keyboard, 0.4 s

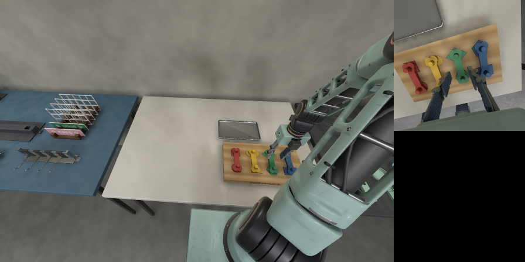R 364 641 360, 1 100 0, 100 0 -7, 49. Base. Camera 750, 0 79 61, 100 0 0

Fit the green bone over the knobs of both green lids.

> a21 r66 s33 z60
